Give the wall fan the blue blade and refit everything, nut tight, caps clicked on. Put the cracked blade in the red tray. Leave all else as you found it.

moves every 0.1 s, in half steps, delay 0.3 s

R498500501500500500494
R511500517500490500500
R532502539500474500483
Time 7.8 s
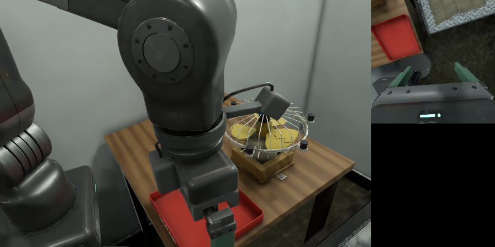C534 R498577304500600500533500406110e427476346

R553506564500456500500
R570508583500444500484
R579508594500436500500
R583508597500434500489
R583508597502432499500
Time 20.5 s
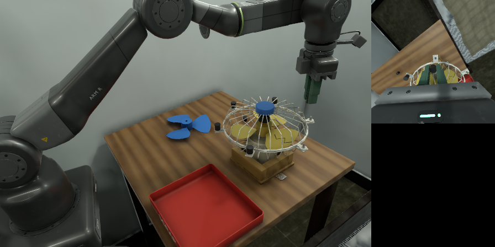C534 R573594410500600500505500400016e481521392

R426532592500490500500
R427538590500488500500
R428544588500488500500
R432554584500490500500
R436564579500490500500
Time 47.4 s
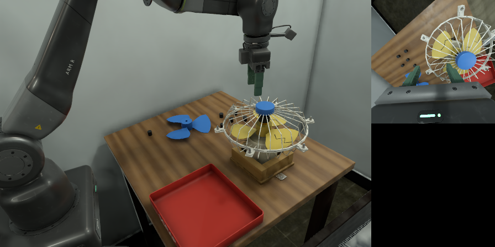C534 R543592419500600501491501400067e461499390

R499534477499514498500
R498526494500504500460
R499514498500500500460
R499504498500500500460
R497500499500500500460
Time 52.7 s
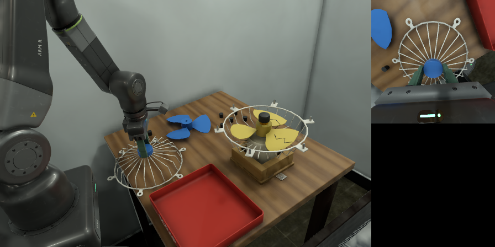C534 R453634413500600500502500400048e427487402

R499500498500500500522
hold
hold
hold
hold
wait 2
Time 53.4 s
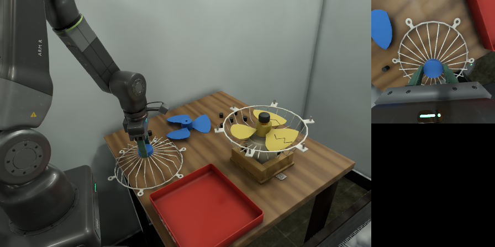C534 R453634413500600500502500400070e427487402

hold
R503474498500502500500
R512446497500510500497
R545434493500532500500
R580436492500556500500
R602444489500574500500
R611450488500580500500
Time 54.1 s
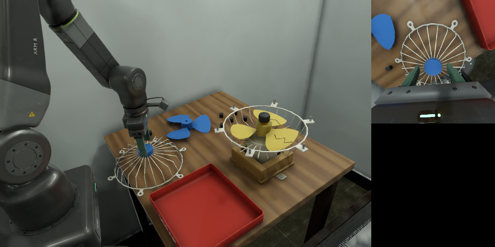C534 R456626412500600500495500400070e424482393

R616456488500584500494
R616458488499584498491
R616460488499584498500
R617462487499584498497
R618462488499586498500
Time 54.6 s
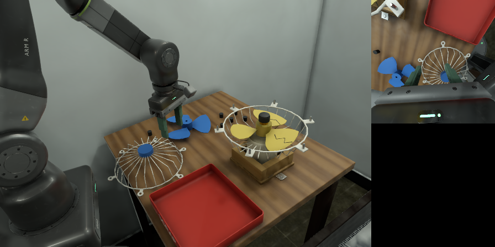C534 R485612409499600501430500428058e433482385

R617462490500586500497
R616464488500586500500
R617468487499586498497
R616476488499584498500
R607488489499578498500
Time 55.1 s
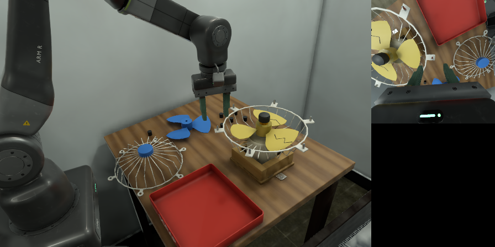C534 R517602406499600500400499502052e448489384

R576514492501558497500
R542536495501534497500
R515538498
R502530499500502500460
R497516499500500500460
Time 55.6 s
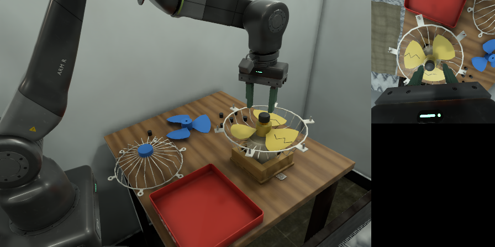C534 R544600403500600500423500563049e464500385

R497506499500500500460
hold
R498498501500500500460
R502498499499500498470
hold
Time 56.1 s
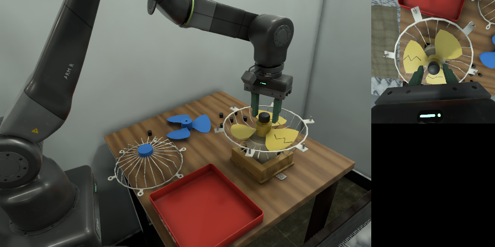C534 R545606403500600500425500566037e466502386

hold
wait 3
R502498499502458499500
R502498499501414497500
R501498497499390498500
R501498497499382498500
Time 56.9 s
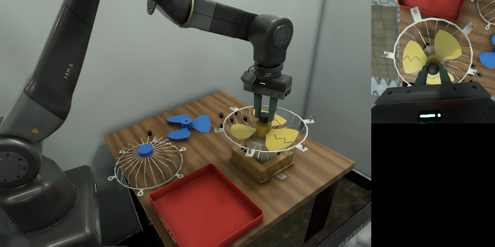C534 R545606403499600500418499557029e466502386

R501498497501380497500
R501498497500380500500
R501498497500380500500
R501498497502380499500
R502498499502380499500
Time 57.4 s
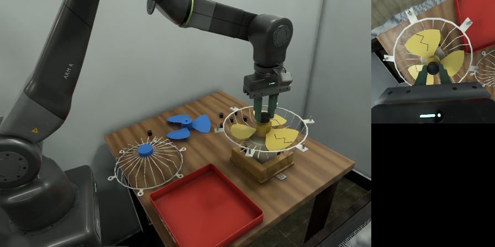C534 R545606403499600500411499455029e466502386

R502498499502380499500
R502498499502382499500
R502498499502382499500
R502498499502380499500
R502498499502380499500
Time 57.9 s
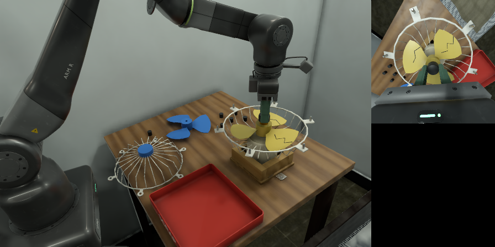C534 R545606403499600500512500401029e466502386

R502498499502380499500
R502498499502380499500
R502498499502380499500
R502498499500380500500
R500498500500380500500
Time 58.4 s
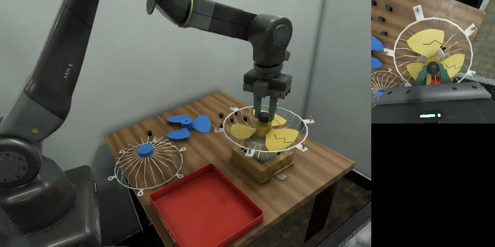C534 R545606403500600500590500457029e466502386

R500498500501380502500
R500498500501380502500
R500498500500382500500
R500498500500390500500
R499498498500406500500
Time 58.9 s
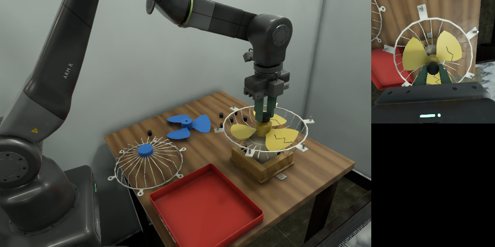C534 R545606403500600500578500562029e466501386

R499498498500444500500
R499498498500480500500
hold
hold
R499498498500500500511
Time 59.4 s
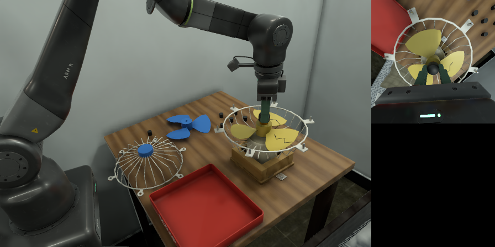C534 R545606403500600500523500597029e466501386

hold
hold
hold
R500500500500506500500
R498500501500542500500
R497498499500582500500
